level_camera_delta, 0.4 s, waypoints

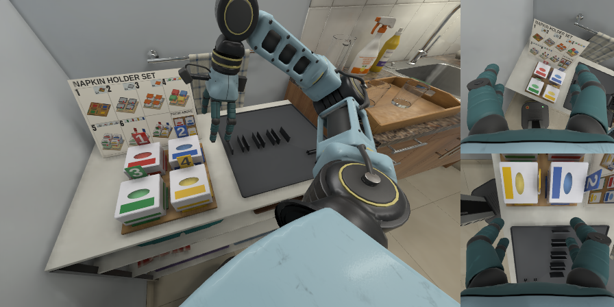R -40 254 334, -22 97 -4, -29 -3 96, 100, tips 19 -58 131, 19 58 131, -19 58 131, -19 -58 131. L -283 -105 196, -37 77 52, 77 -6 63, 112, tips 19 66 131, 19 -66 131, -19 -66 131, -19 66 131. Base. Head -41 49. Camera 505, 0 75 66, 100 0 0

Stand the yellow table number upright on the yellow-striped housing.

done
